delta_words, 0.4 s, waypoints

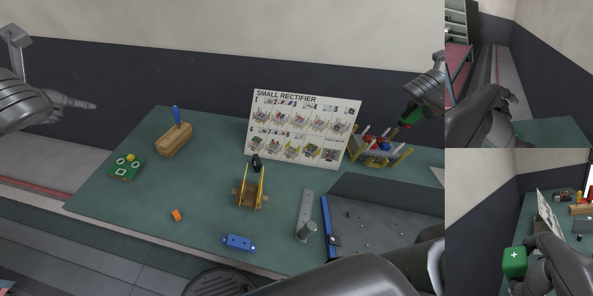R 723 356 546, 31 70 65, 91 -2 -41, 37, tips 10 20 123, 25 71 126, 7 73 127, -10 43 56, -22 42 51. L -387 253 392, 13 65 75, 99 -1 -16, 54, tips 15 1 125, 15 -92 126, 6 -43 72, -10 -40 64, -21 -39 58. Base. Head -16 47. Camera 634, 0 73 68, 100 0 0

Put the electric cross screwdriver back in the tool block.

R right 4 up 2 near 1 ccw 10 close 15t512521496i498491498m498482493r500500500l500500500 L near 1t500500500i499499500m499500500r500500500l500500500 B500500500 E500500
